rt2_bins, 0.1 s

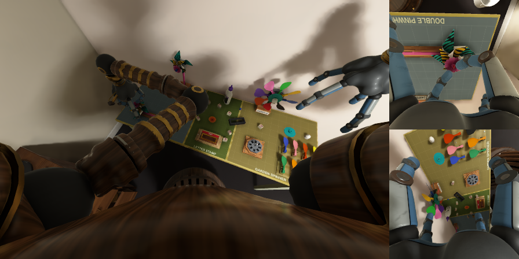R 377 -529 359, 0 1 -100, -8 100 1, 195, tips 0 -110 179, 110 0 179, 0 110 179, -110 0 179. L 614 348 100, 3 1 -100, -38 93 0, 19, tips 0 19 163, 146 0 158, 0 -19 163, -146 0 157. Camera 96 -6 763, 43 -2 -90, -5 -100 0

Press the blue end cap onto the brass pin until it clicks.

0 128 128 128 128 128 128 0 128 128 128 128 128 128 128 128 128 128 128 128 128 128 129 128 128 128 230 128 128 128 128 128 128 128 128 128 128 128 128
